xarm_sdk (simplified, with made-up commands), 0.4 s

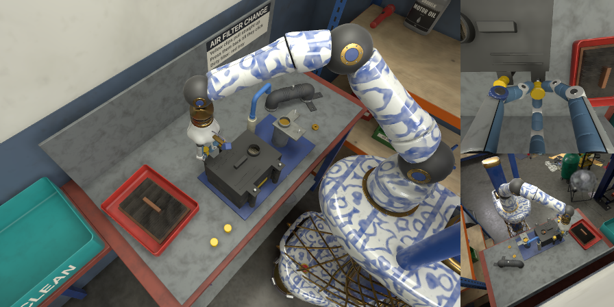R 538 277 991, 1 0 -100, 50 87 0, 14, tips 0 -15 146, 14 8 146, -13 7 146. Base. Camera 161 575 1725, 36 -39 -85, -73 -69 1
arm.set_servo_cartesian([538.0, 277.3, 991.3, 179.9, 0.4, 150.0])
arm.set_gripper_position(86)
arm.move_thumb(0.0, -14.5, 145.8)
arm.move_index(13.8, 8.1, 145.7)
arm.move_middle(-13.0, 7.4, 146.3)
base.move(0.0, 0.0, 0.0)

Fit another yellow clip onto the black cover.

arm.set_servo_cartesian([538.3, 277.8, 973.1, 179.9, 0.4, 150.1])
arm.set_gripper_position(0)
arm.move_thumb(0.0, -3.9, 140.3)
arm.move_index(0.1, 0.9, 137.9)
arm.move_middle(1.1, -1.6, 137.3)
base.move(0.0, 0.2, 0.0)
